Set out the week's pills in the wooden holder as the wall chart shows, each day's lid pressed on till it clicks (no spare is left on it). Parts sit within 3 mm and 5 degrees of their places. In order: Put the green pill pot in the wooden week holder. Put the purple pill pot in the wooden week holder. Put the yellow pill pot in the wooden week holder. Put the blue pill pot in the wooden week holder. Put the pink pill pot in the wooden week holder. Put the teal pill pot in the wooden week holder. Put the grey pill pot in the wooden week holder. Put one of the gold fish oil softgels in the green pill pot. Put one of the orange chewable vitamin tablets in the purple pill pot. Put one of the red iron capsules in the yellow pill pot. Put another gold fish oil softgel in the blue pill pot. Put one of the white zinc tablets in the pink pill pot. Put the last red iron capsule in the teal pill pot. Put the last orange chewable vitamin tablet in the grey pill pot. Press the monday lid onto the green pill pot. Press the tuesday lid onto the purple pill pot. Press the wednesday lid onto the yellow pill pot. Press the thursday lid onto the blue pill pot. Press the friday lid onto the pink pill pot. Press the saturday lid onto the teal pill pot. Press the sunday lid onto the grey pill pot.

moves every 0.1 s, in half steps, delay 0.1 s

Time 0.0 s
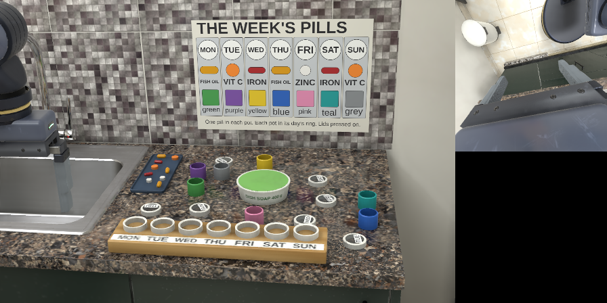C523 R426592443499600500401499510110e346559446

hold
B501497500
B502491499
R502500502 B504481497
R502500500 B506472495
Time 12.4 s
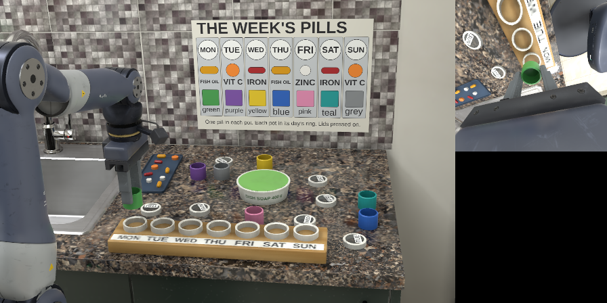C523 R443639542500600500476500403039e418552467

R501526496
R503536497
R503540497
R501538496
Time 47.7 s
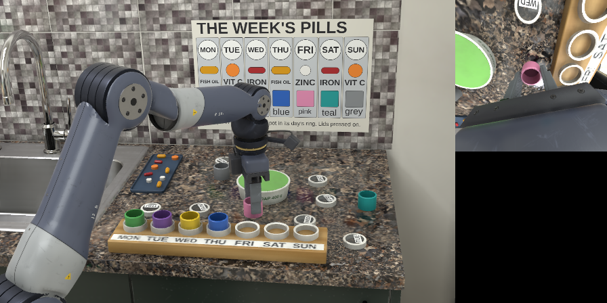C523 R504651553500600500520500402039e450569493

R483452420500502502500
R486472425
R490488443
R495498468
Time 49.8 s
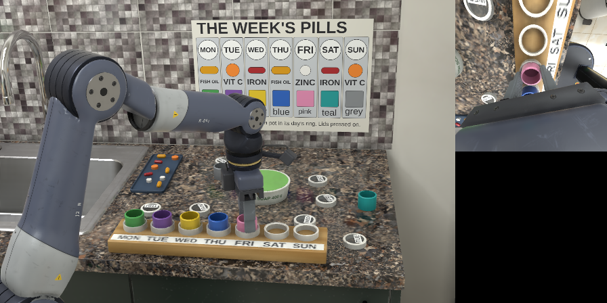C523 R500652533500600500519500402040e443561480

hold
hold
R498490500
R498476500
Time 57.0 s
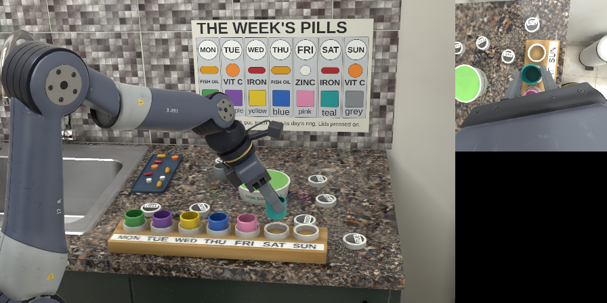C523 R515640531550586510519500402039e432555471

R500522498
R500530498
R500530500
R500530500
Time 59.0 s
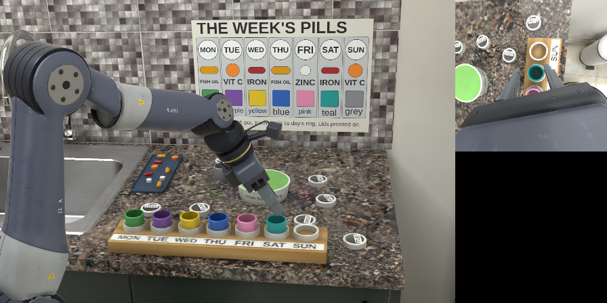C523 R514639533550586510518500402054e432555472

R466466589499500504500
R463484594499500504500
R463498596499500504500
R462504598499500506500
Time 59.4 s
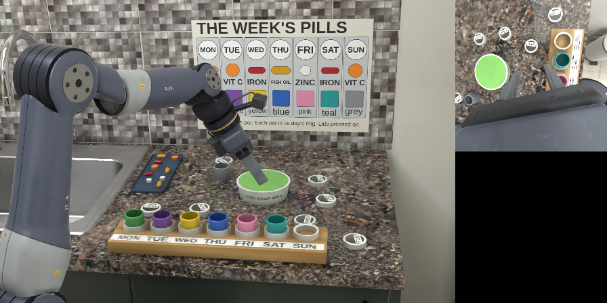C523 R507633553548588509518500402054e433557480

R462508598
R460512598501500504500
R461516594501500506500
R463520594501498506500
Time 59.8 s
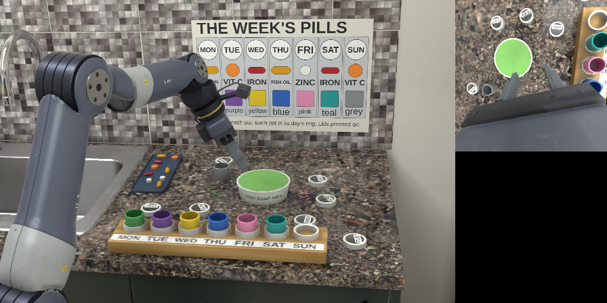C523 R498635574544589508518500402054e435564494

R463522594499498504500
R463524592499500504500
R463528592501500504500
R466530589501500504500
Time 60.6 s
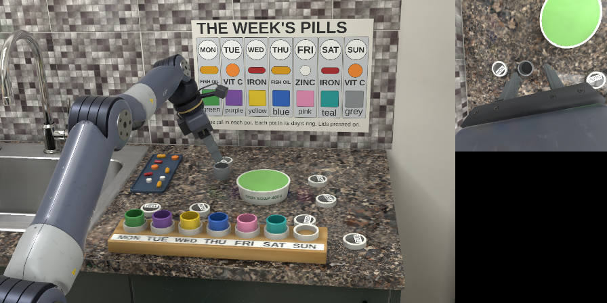C523 R484648612539592507518500402054e437594527

R495508511500498500500
R500502502
hold
hold
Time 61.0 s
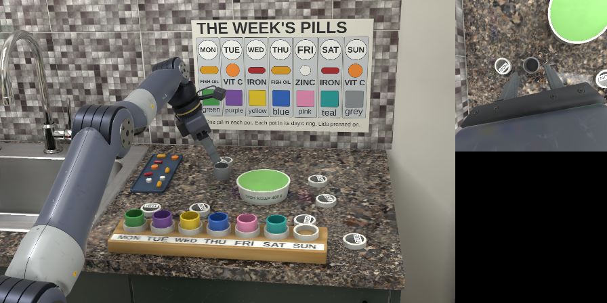C523 R483649614539592507519500402054e437597529

hold
hold
hold
R501496496
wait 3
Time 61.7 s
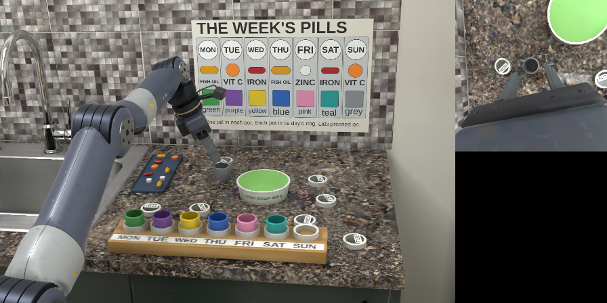C523 R483648614539592507519500402054e437597529

R508518500
R514534501
R516536501
R512528501
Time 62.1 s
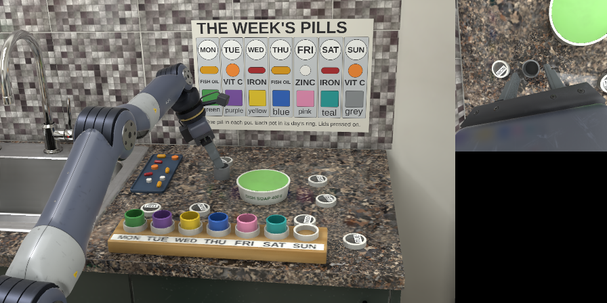C523 R485653614539592507519500402054e438598529

R510524500
R506516499
hold
R500500498
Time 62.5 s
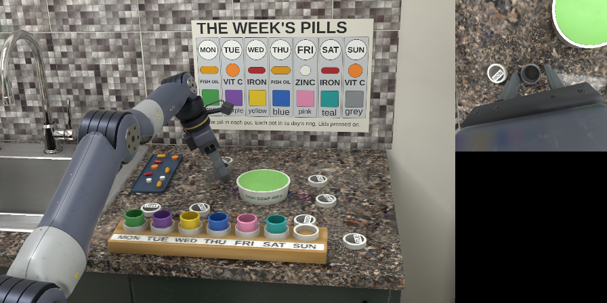C523 R487658615539592507519500402054e439600530

hold
hold
R500498498500500500474
hold
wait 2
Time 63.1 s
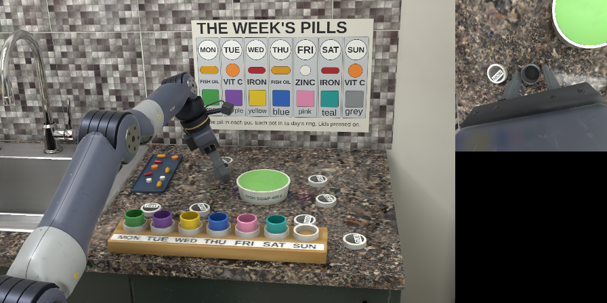C523 R487658615539592507519500402042e439600530

hold
hold
R500490498
R500476498
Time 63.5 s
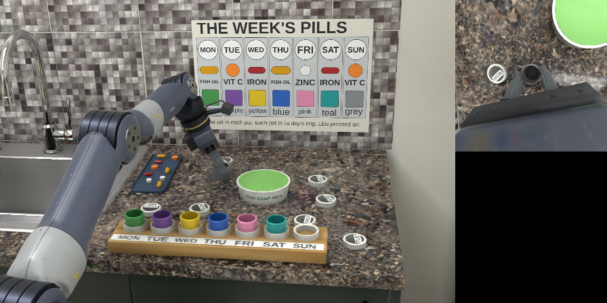C523 R487658615539592507519500402039e439600530

R505460489
R512446474
R523440452
R534442430
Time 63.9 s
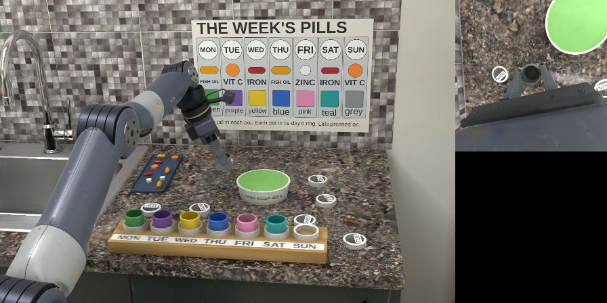C523 R490647609539592507519500402039e440593525

R539452414
R543462407
R545472405
R545478405
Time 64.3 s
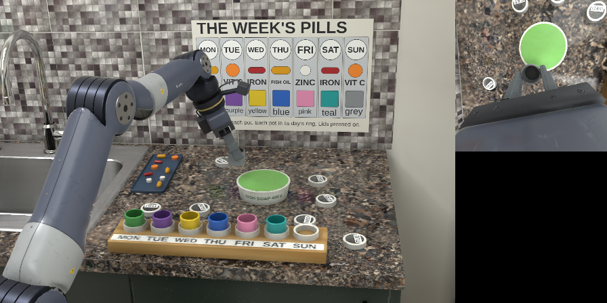C523 R498639593539592508519500402039e441580514

R546482402
R546486404
R548488402
R546492402
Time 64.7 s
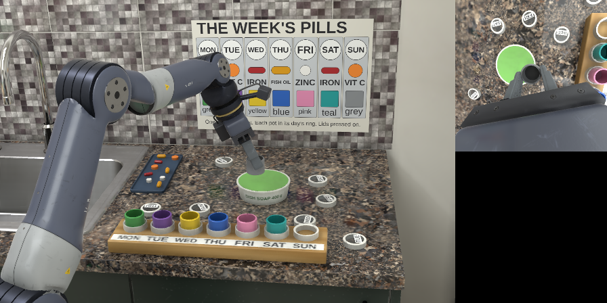C523 R510636569538592507519500402039e442567495

R546496402
R546500402
R546502402
R546506402
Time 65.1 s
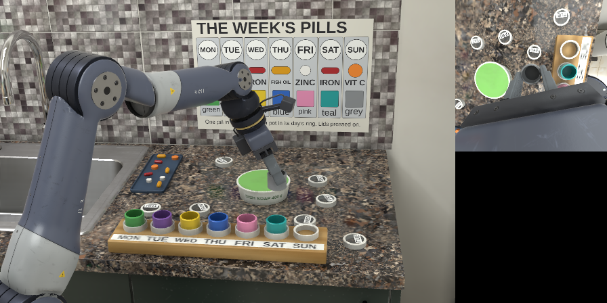C523 R519636550538592508519500402039e442562486

R542510413
R535512426
R527512440
R519512459
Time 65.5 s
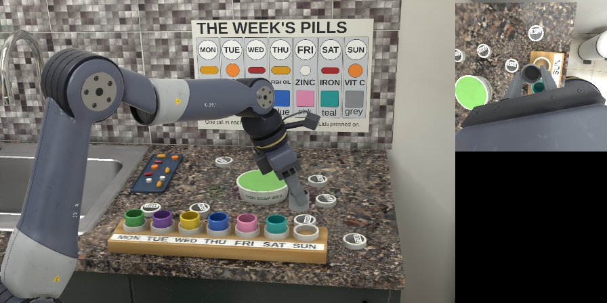C523 R528639531538592508519500402039e443559477

R511508476
hold
hold
hold
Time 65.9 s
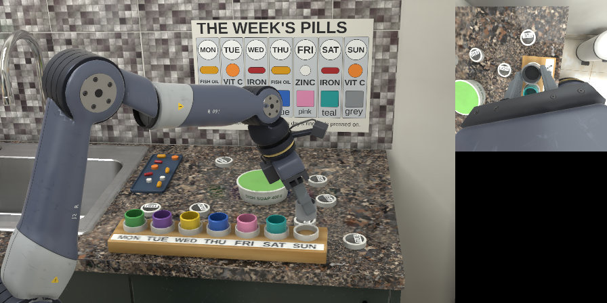C523 R529640528538592507519500402039e443559476

hold
hold
R498500500
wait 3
R500510500
R500520500
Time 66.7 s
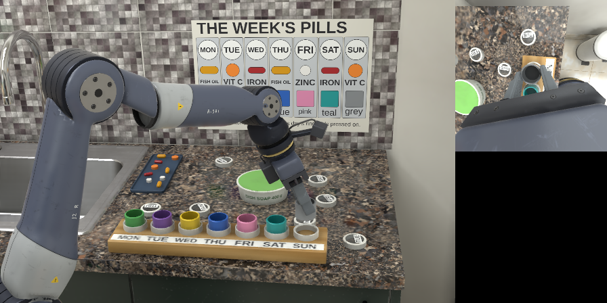C523 R529641528538592507519500402039e443559476

R500528500
R500532500
R500532500
R500528500
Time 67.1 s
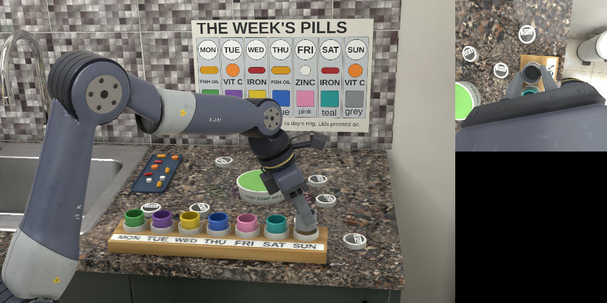C523 R529647528538592507519500402039e445560477

R498520500
R498514498
hold
hold
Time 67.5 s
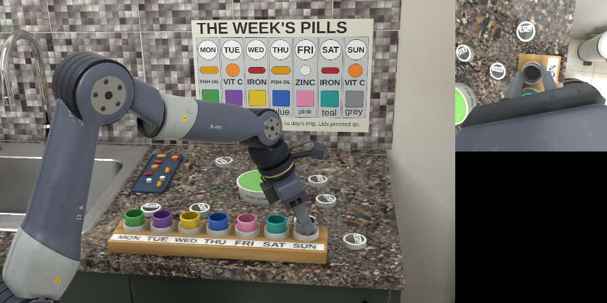C523 R529651528538592508519500402039e446561478

R500504500500500500515
hold
hold
hold
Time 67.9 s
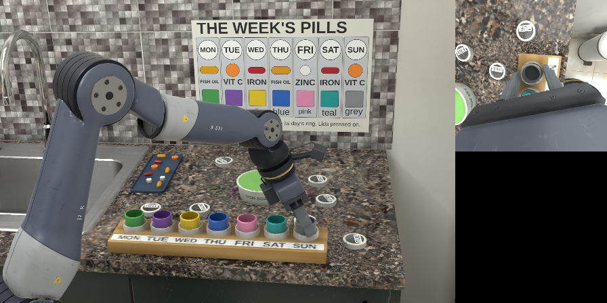C523 R529652528538592507519500402054e446561478

R498496498
R498482498
R498466500
R492446507500502502500
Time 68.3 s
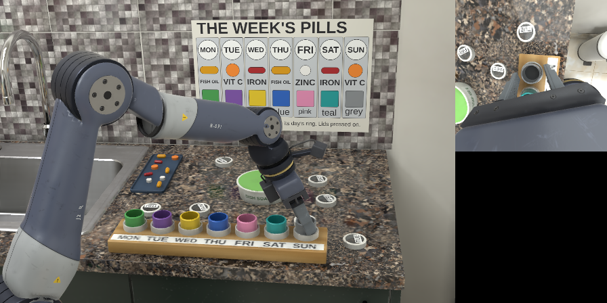C523 R529649528539592507519500402054e446561478

R482436515499502504500
R459440536498504508500
R434452559498506510500
R421470573498506510500
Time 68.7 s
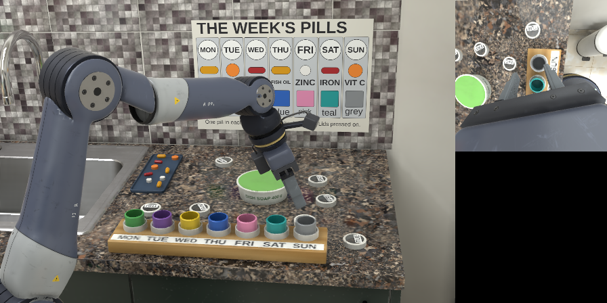C523 R523637534535594506516500401054e442559477

R418486574500506510500
R418498576499508512500
R418504576499508514500
R418508576499506514500
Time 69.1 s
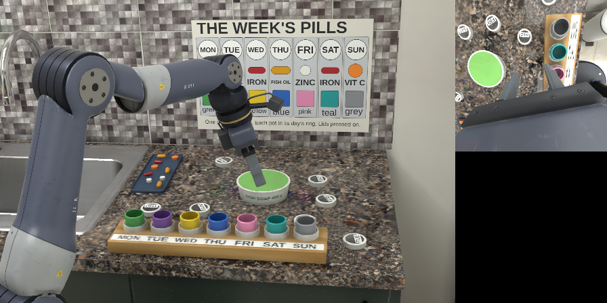C523 R505634551528596503511500401054e438560483

R418510574499506512500
R418514574499508512500
R418518574501508515500
R418520576501506515500
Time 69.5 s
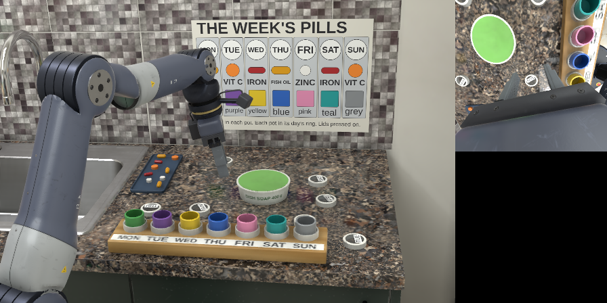C523 R487637568519598500505499400054e437564493

R418520574501506513500
R418522574499508512500
R421526573499506512500
R421530573501506513500
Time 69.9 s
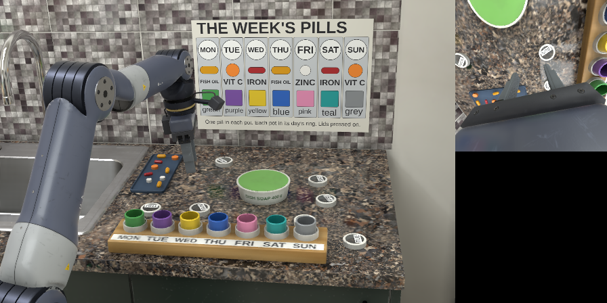C523 R467642586508600499499499400054e434573508

R423530569502506511500
R433530561502506509500
R447526548503504507500
R462520533501502506500
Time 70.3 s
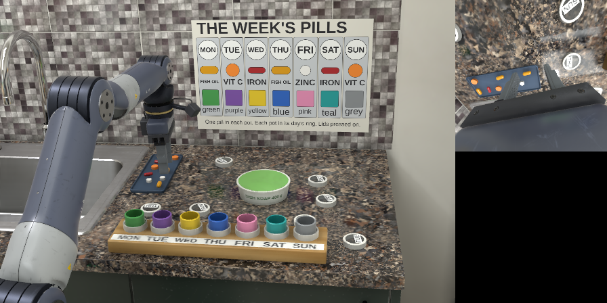C523 R454648599502600499495499400054e431580517

R475516521501502504500
R488510510
hold
hold
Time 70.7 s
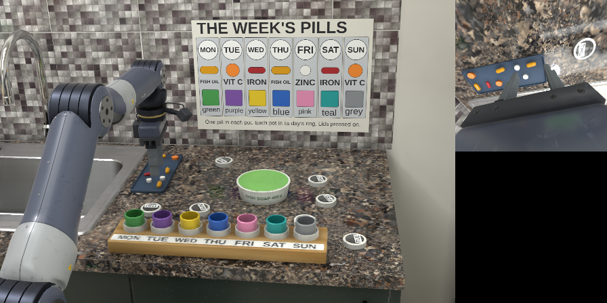C523 R449652603500600500494500400054e430584522

R502498498
hold
R500504498500500500478
R500516498
R500528498
R500536498
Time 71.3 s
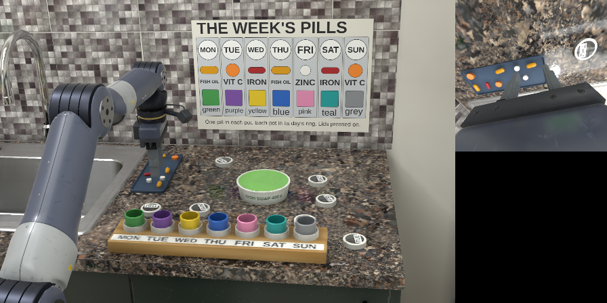C523 R449653603500600500494500400044e430584522

R500532498
R500524498
R500516498
R500510498
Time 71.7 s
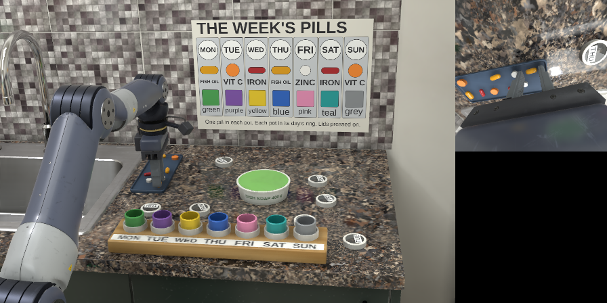C523 R449660603500600500494500400032e430586523

R500506498
hold
hold
hold
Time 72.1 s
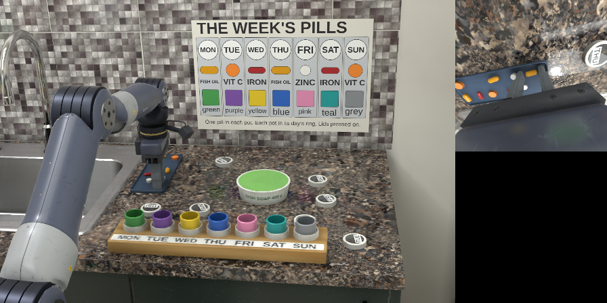C523 R449662603500600500494500400032e430586523

hold
hold
hold
R501498496
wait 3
R500498500500500500468
hold
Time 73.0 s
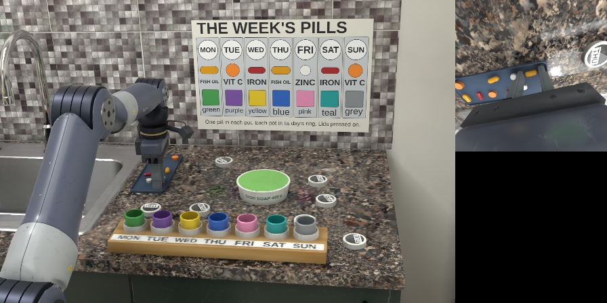C523 R449662603500600500494500400032e430586523

R500498498
hold
hold
hold
R500490498
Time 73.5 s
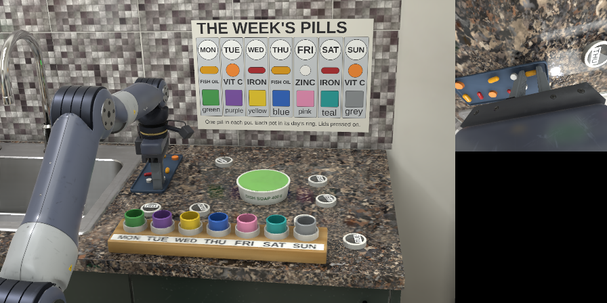C523 R449662603500600500494500400024e430586523

R501476496
R499460485
R497450467
R496446444
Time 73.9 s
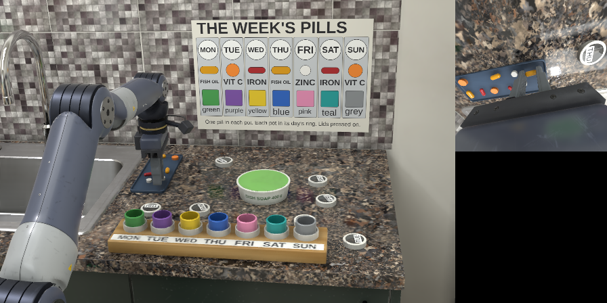C523 R449657602500600500494500400024e430584521

R495448421
R492454406
R491462400
R490470395498502500500
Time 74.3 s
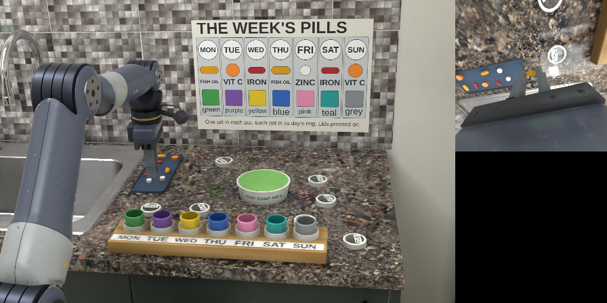C523 R448647586500600500494500400024e427570506

R490478395
R493484394
R493492394
R491500400
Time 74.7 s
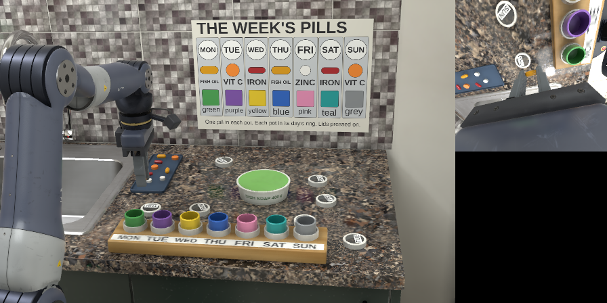C523 R446642563500600500493500400024e423558486

R491508408500502500500
R495516431
R497520458
R500520482
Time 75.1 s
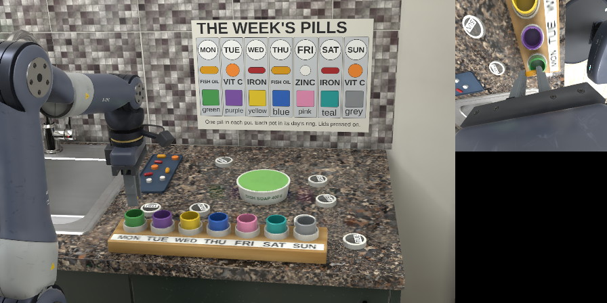C523 R444644544500600500493501400024e419553470

R499516494
R500510498
hold
hold
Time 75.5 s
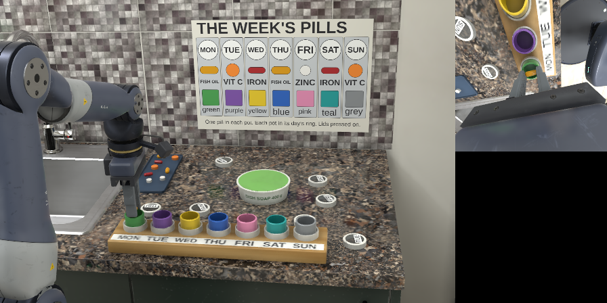C523 R444647541500600500493500400024e419553469

hold
R500500500500500500511
hold
hold
hold
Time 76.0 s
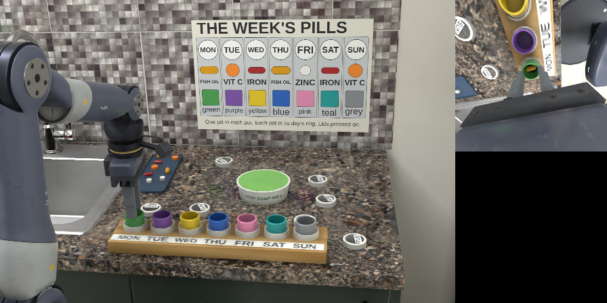C523 R444647542500600500493500400035e419553469

R500494500
R502484500500498500500
R501478515500494498500
R500474537499490496500
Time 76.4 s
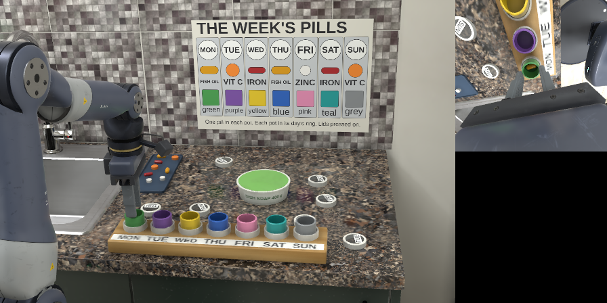C523 R444646542500600500493500400035e419553469

R498476563500484492500
R498484585500478490500
R499492600501474488500
R500496602503472486500
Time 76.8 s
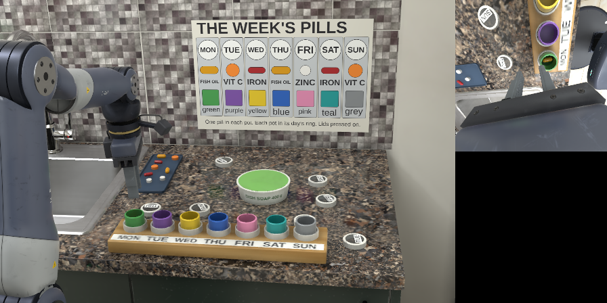C523 R443641558507600500508499400035e420556482

R498500604503468484500
R498504604505468485500
R498506604505468485500
R500508604507468485500
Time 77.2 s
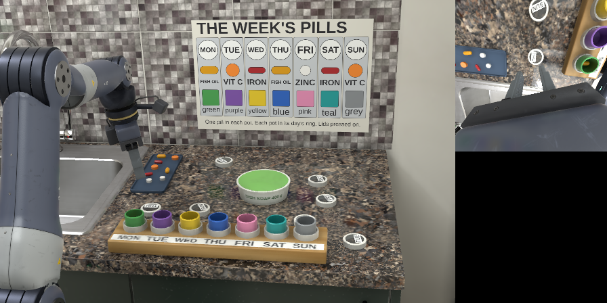C523 R443641581517598505531499405035e420564499

R498510604507468487500
R498512602509470488500
R498516604509470488500
R498518604511470488500
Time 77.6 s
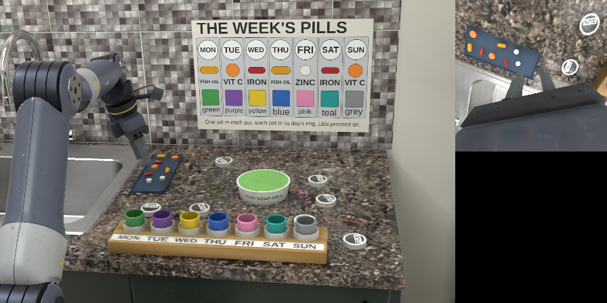C523 R442644601524596513550499413035e420572511

R497520596510474490500
R499522578508480492500
R500520557508484493500
R500516539505490497500
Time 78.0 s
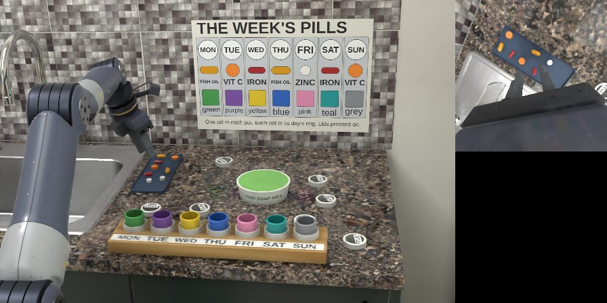C523 R442649623528593524566499425035e419588526

R502510521502494498500
R503506507
hold
R500498498
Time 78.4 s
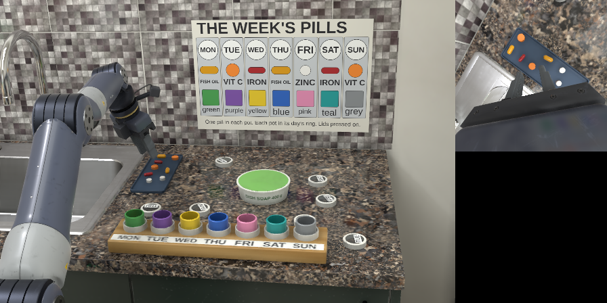C523 R441651628528592526569499428035e419591528

hold
R502504500502500500492
R506514501
R511524505
R513532507
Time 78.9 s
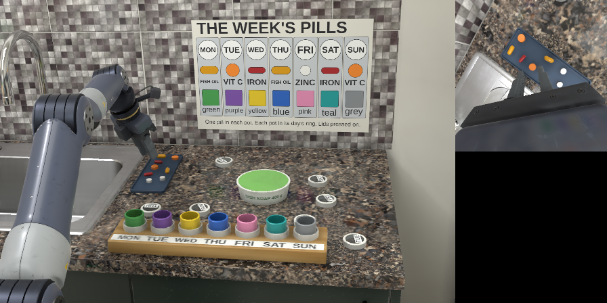C523 R442653628528592527569500428026e420591528

R511530506
R509522506
R505514503
R504510501
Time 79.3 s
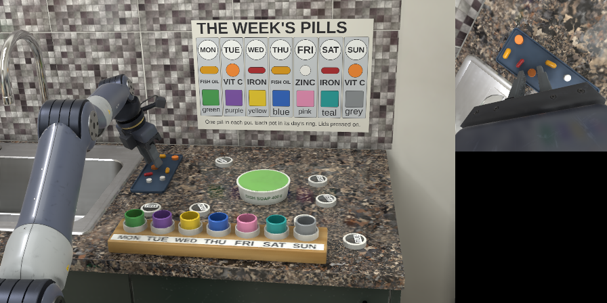C523 R444659630528592527569500428027e421595531

R502506500
hold
hold
hold
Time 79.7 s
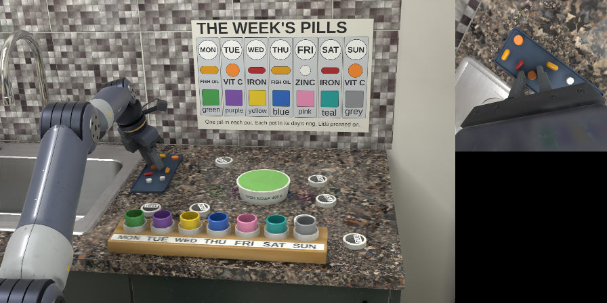C523 R445661631528592527569500428027e421596531

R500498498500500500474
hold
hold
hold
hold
